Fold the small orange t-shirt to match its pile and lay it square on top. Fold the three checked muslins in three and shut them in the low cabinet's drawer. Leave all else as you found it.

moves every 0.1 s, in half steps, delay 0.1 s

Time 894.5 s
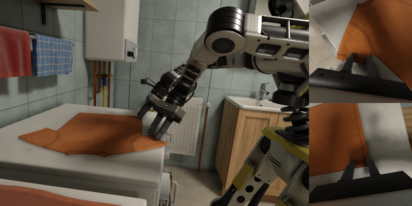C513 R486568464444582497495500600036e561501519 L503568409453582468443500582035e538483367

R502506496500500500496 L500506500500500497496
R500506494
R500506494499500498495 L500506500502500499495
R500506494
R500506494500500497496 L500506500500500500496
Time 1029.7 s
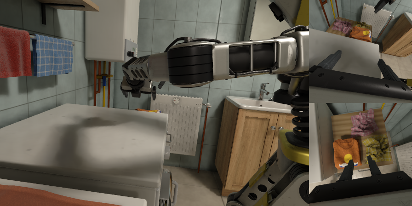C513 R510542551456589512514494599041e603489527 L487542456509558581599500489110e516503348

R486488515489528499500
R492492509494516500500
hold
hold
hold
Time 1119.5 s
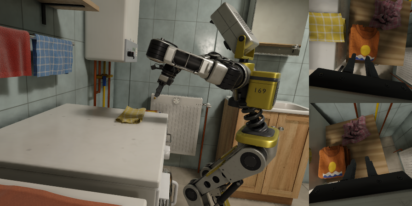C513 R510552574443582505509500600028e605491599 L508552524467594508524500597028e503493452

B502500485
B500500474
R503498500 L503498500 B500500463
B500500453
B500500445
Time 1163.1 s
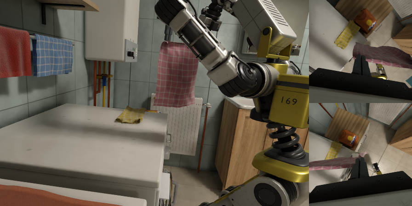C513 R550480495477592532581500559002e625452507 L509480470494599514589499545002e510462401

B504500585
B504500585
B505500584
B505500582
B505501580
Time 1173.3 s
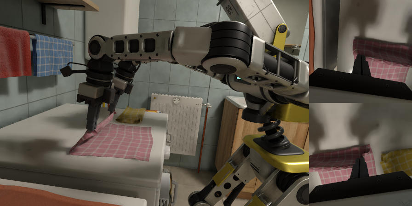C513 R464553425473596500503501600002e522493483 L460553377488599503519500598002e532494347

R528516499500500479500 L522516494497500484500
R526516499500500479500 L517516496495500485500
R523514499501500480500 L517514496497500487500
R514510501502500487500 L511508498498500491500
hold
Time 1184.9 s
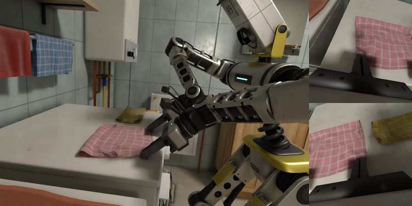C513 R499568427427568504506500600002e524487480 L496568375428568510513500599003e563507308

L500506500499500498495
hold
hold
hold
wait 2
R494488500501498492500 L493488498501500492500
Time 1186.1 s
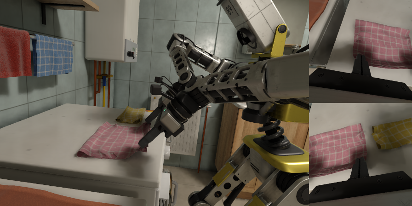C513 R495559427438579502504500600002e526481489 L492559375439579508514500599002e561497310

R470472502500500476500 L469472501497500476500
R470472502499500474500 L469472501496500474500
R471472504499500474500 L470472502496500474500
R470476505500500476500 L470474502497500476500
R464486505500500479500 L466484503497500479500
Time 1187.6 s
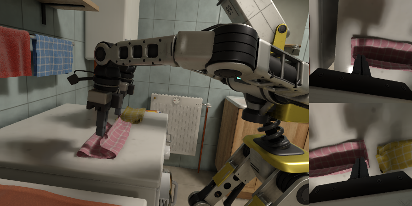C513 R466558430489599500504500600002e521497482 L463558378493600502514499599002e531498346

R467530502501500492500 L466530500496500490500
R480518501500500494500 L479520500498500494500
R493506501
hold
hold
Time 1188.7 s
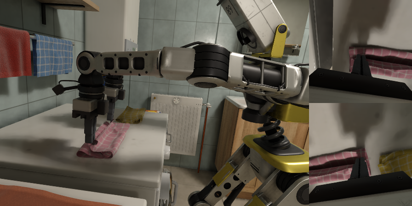C513 R460563431493600501504500600008e520503475 L456563378497600501514500599012e527504358

R497498505 L498500494500500500504
R495500507501500502505 L495500494501500502512
R494496508500500506500 L492496497501500504500
R491490508499500508505 L490490495501500510505
R488488508501500510500 L488486495502500511500
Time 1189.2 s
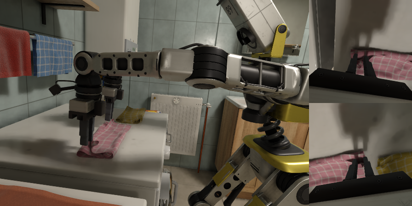C513 R458562433491600500504500600024e520502477 L455562377495600501514500599024e527503357

R493486504501500510500 L490486495502500511500
R504476499499500508500 L504476502501500510500
R516464491501500507496 L518464506501500510496
R525458486501500504500 L525456507502500509500
R524460487500500503500 L525460507502500506500
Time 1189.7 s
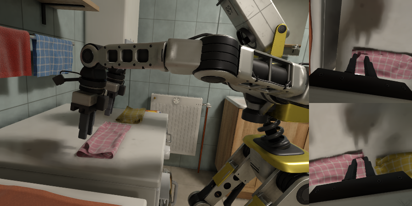C513 R459555432483598501503499600020e521496482 L456555377484599502514500599020e531497347

R513476491 L518476506
R505492496
L500500500500500500500
hold
L500500500
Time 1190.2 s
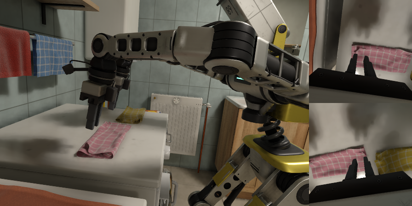C513 R462551430482598501504500600020e521494482 L459551378482598503514500599020e533494345

R502500506500502500505
R518494532500504497500
R534486563500508497505
R543482577499510496500e519468586
R545484580499512496500
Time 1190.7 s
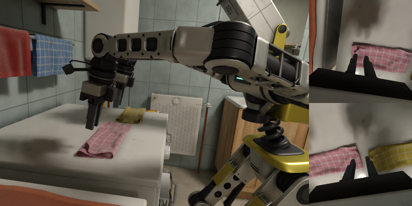C513 R469548444484599502510500600030e524489495 L459551378482598503514500599020e533494345

R542494588499516496500
R540502598497520497500
R538506602497522497500
R538506602497522497500
R538508602497522497500
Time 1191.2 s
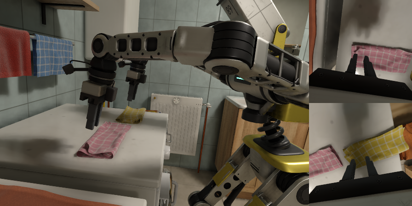C513 R479548467486599502527502596030e534488521 L459551378482598503514500599020e533494345

R538508602497522497500
R537508600497522497500
R537506600497522497500e563512567
R538506602497524497500 Le501494502
R538506602499522498500
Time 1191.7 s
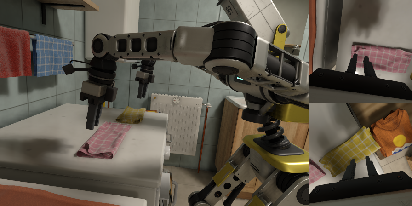C513 R489550495488599501547505588030e551492541 L459551378482598503514500599020e533494345

R537508600499522498500
R536508593497520497500
R521504558499512498500e539532527
Re508530509
R500500500502502499500e494530502
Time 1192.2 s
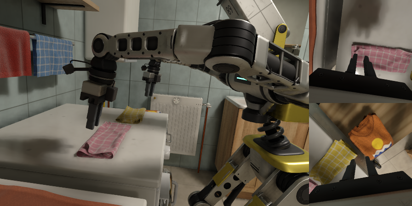C513 R496552514489599501558505581030e564500550 L459551378482598503514500599020e533494345

Re493526501
Re496522501
Re496526501
Re496528501
Re494526500
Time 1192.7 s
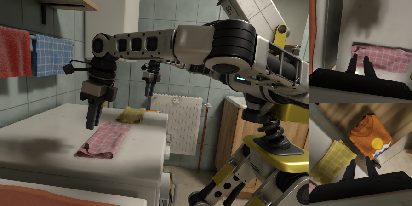C513 R496551514489599501559505581030e562508551 L458551378482598503514500599020e533494345

Re494524500
Re493526498 Le500500500
Re493526498 Le502500499
Re493528495 Le498500501
Re493526495
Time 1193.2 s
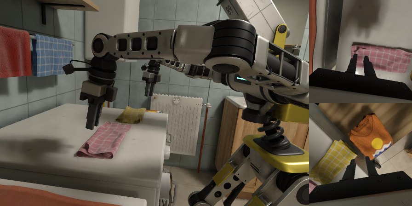C513 R496551514489599501559505581030e561515550 L459551378482598503514500599020e533494345

Re492528494
Re491532492
R506502516500502500503e506522500
R522504555499512498500e540502518
R537512585499520498500
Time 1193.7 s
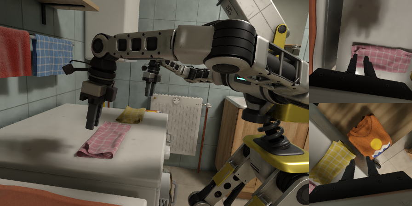C513 R499552521490599501564505577033e563520551 L458551378482598503514500599020e533494345

R549530587497526497500
R555544579497528497500
R558548576499528498500
R558548576499528498500
R558548576497528497500
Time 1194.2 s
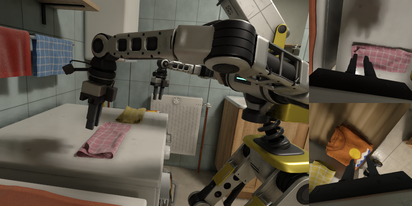C513 R512563541492600502580505560033e587511558 L459551378482598503514500599020e533494345

R557548575497528497500
R558548576499528498500
R558548576499528498500
R557548575497528497500
R557548575497528497500
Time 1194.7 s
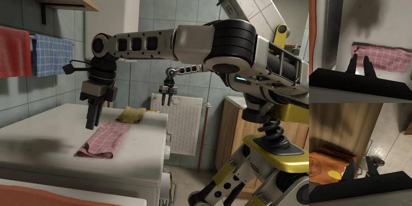C513 R528576562495600501593504537033e600500557 L459551378482598503514500599020e533494345

R558548576499528498500
R558548576499528498500
R558550576499528498500e506504500
R549550556500524503500e510504499
R526548509499516517500e519496497
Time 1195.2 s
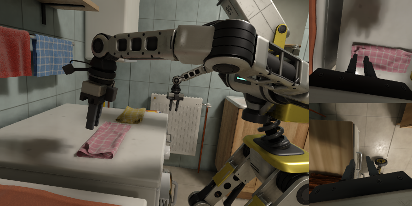C513 R543590581495600500599505512033e603499556 L459551378482598503514500599020e533494345

R511546470501512528500
R502546453500510534500
R502546453500508534500
R502546453500508534500
R503544455500510534500
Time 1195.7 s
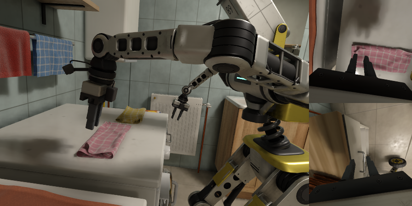C513 R545604569464593502593536502033e608496555 L459551378482598503514500599020e533494345

R500540457499508533500
R500538457498506531500e460504506
R500540457499508533500e445514510
R503544455500510534500e450538512
R504544459500510534500
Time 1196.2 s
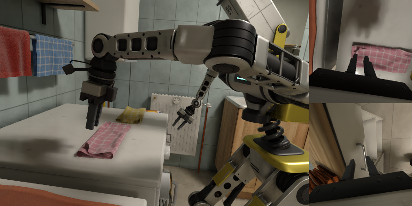C513 R546615557438578506578562494033e599501557 L459551378482598503514500599020e533494345

R503538460501508531500
R500522476501506520500
R501508492501502507500
R500500500
hold
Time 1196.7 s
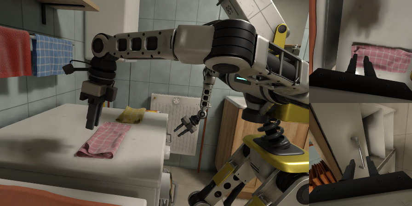C513 R546619553429570508570571492033e593510558 L459551378482598503514500599020e533494345

hold
hold
R486512502
R471526504
R466534503
R469532503501500502500
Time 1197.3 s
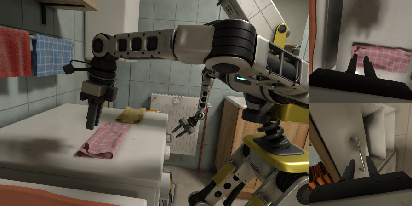C513 R542624554429570508570571492033e590514558 L459551378482598503514500599020e533494345

R469530503
R469528503
R480518501
hold
hold
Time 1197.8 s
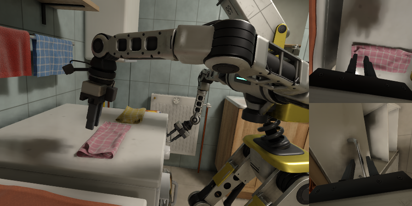C513 R536630554429570508569572492033e587521557 L459551378482598503514500599020e533494345

R500500500
R500500500500500500487
hold
hold
hold
R500500500500500500480
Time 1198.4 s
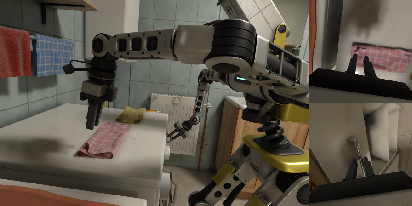C513 R536630554429570508569572492020e587521557 L459551378482598503514500599020e533494345

hold
hold
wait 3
R504496502500500503500
R514494501
R531494499
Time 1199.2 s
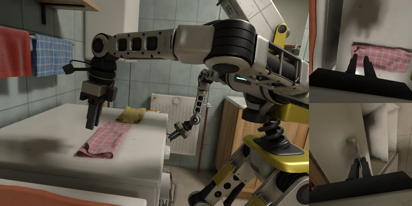C513 R536630554429569508569572492010e587521557 L458551378482598502514500599020e533494345

R546494498
R557496496
R563496496
R567496495
R565496496
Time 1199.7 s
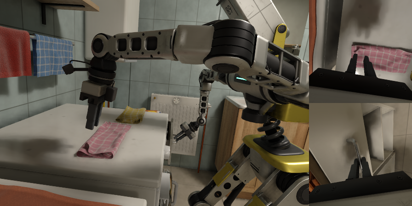C513 R551630552428569508569572492010e588520557 L458551378482598503514500599020e533494345

R567496495
R567496495
R567496495
R565496496
R568496496
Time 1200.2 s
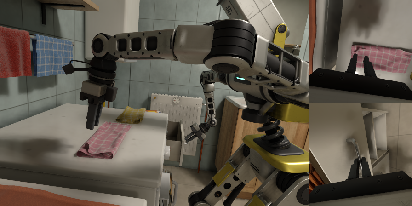C513 R568630550428569508568573492010e589523557 L458551378482598503514500599020e533494345

R568496496
R568496496
R567496498
R568496496
R567496498
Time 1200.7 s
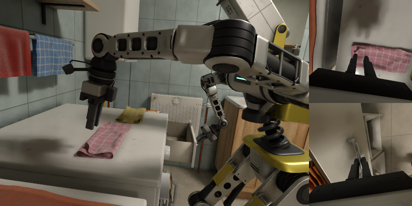C513 R583630549428569508568573492010e590530556 L458551378482598503514500599020e533494345

R552496499
R535496501
R528496502
R528496502
R521496503
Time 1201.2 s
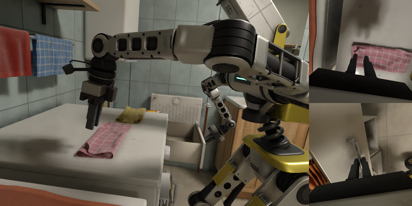C513 R593630547428569508568573492010e592534555 L458551378482598503514500599020e533494345

hold
hold
R511496504
R517496504
hold
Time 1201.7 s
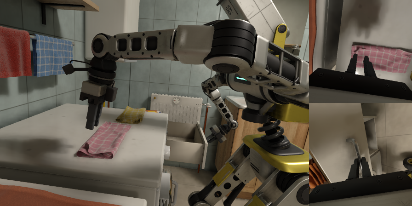C513 R595630547428569508568573492010e592535554 L458551378482598503514500599020e533494345

hold
hold
R505496506502500499510
hold
hold
R500500500499502498510
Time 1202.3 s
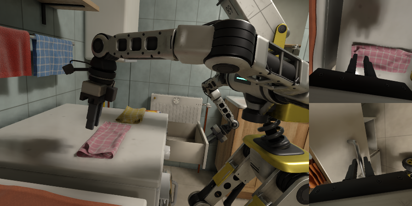C513 R596629548428569508569572493020e592535554 L459551378482598503514500599020e533494345

hold
R503498500
R518484500
R533468498e515482505
R540460494
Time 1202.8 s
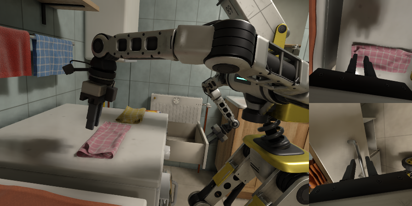C513 R600626548429570508569572492030e594533555 L459551378482598503514500599020e533494345

R539462496502500499503
R523478496
R508492501
hold
hold
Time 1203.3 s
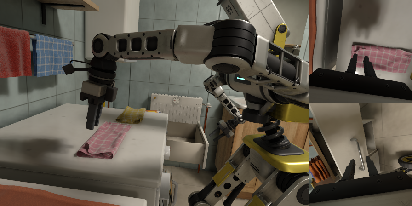C513 R605621547429570509570571492033e595531556 L459551378482598503514500599020e533494345

hold
hold
R494474508498500491500
R488446516497498481503
R487434519497498479500
R489436518496500480500
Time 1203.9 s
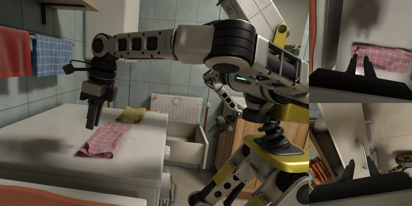C513 R603612550437577507577563492036e592514558 L458551378482598503514500599020e533494345

R489436518496500480500
R485436519497498479500
R466444516500492479500
R447454512503486482503
R438458511504482480500
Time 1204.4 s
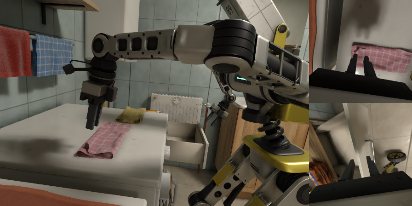C513 R594595555454589504589546497039e588484552 L459551378482598502514500599020e533494345

R435460511504482480500
R437460513504482480500
R437458513504484483500
R437458513504484483500
R437458513506482482503
